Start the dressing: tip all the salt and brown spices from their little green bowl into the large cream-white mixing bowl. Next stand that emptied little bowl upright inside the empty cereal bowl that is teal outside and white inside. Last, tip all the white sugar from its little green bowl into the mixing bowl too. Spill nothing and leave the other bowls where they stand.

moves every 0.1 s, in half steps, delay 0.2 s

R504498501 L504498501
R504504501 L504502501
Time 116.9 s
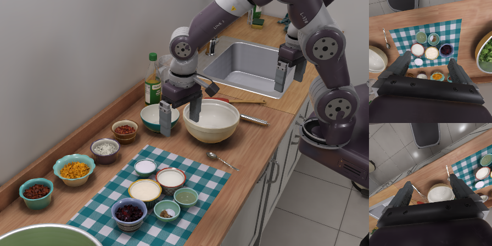C533 R586667557500600500429500429094e638562555 L502666492499600500430499429094e558566490

R504516501e500518500 L504514501e500518500
R504532501e502536500 L502532500e502536500
R502544500e500546500 L502544500e500546500
R502552500e494546501 L502550500e496546499
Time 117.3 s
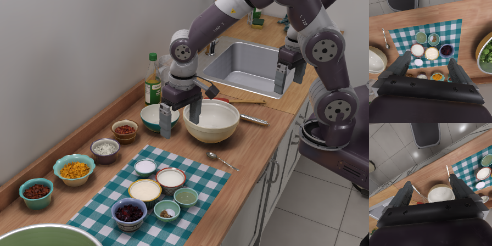C533 R586670557500600500429500429094e637564555 L502669492499600500430500429094e557568490

R504550501e496544499 L504548501e496544499
R504542501e500542500 L504542501e500542500
R504538501e502542500 L504538501e502542500
R504540501e500542500 L504538501e502542500
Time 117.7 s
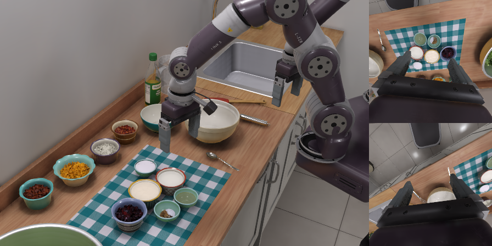C533 R586681557501600500429500429094e636574555 L502680492499600500430500429094e557578490

R502536500e504540501 L504534501e502540500
R502522500e508532499 L502522500e506532499
hold
hold
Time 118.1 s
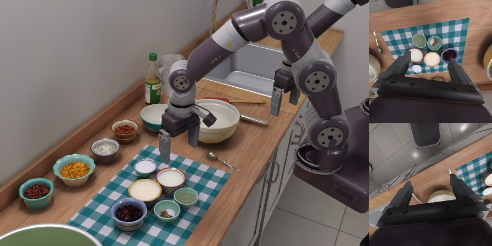C533 R586688557500600500429500429094e637583555 L502687492499600500430499429094e557587490

hold
hold
hold
R504500515 L502510500499496504493
R505500531500498500500 L502524500501490506500
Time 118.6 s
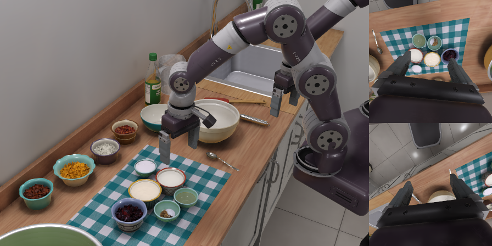C533 R586689557500600500429500429094e637585555 L502688492499600500430500429094e558589490

R510500552500490500500 L500534500502482512500
R513500569500484500500 L498538498501476516500
R519498586502478500500 L498542498503472521500
R526498595502476500500 L498546498504470523500
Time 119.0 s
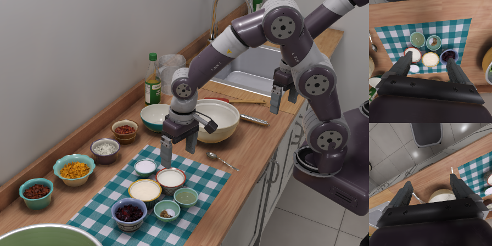C533 R587689561500600500430500428094e638585557 L502692492496600500434498425087e557590490

R531500586502474500500 L498546498507470521500
R530500569502474500500 L498546498507472521500
R523498548502480500500 L496548497507472521500
R516498529502486498500 L496548497509470522500
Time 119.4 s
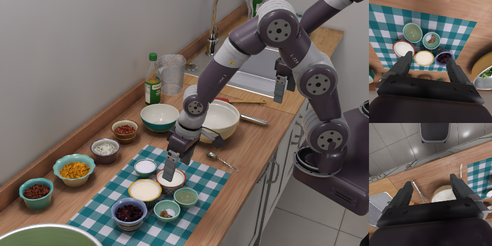C533 R592689582500600499445499416094e639585564 L500704492479598501455492411087e554592489

R510500514 L498546498511470522500
L498546498511472522500
L498542498511474522500
L500538498511476518500
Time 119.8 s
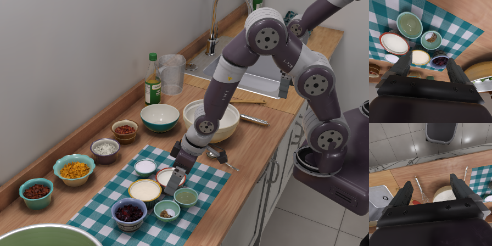C533 R595689589500600500455500411094e640585566 L499715491464593501477493403087e548597490

L502530498510484514500
L502524498507490509500
L502512500
hold
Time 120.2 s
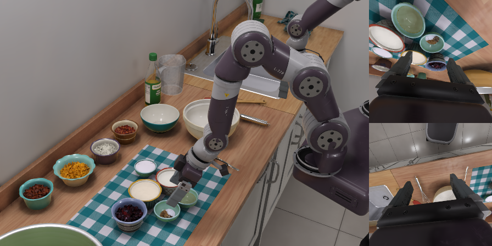C533 R595689589501600500455500411094e640585566 L498723491453588501494498400087e542605490

L504498501
hold
hold
hold
R504498499
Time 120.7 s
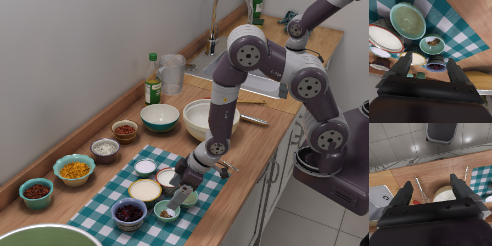C533 R595689589501600500455500411094e640585566 L498725491450587502496500400087e540607490

L504496499
R504498501
R504498501
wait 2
L498506500
L494518499
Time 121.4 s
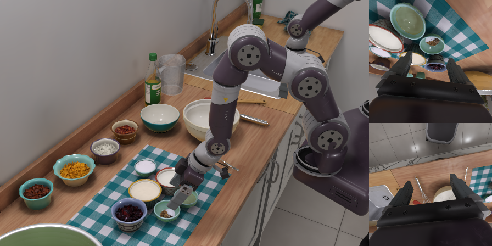C533 R595689589501600500455500411094e640585566 L498725491450587502496500400087e540607490

L490532498500498502500
L488540498
L486540498
L490534498
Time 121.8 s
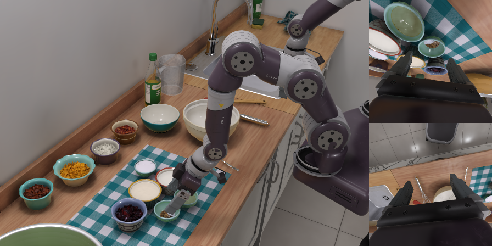C533 R595689589501600500455500411094e640585566 L496731491450587501497500400087e537611490

L494526499
L498520500
L500514500
L500508500
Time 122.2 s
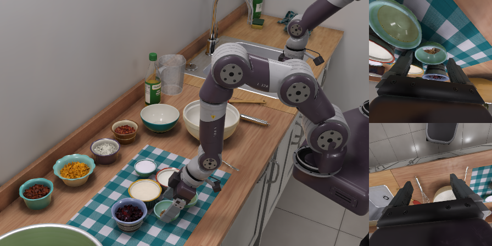C533 R595689589501600500455500411094e640585566 L494738490450587501497500400087e532619490

L500502500
L502500500
hold
L502498500500500500492
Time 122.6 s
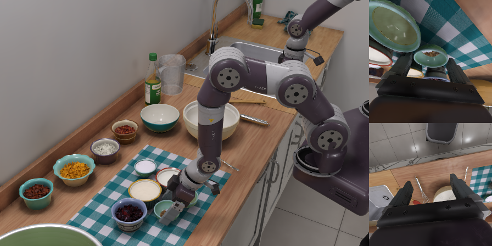C533 R595689589501600500455500411094e640585566 L493740490450586501497500400087e530621490

hold
L504496501500500500492
hold
hold
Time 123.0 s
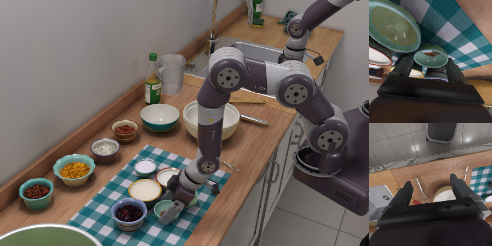C533 R595689589501600500455500411094e640585566 L493740490450587501497500400079e530622490

L502498498
L502498498500500500492
hold
hold
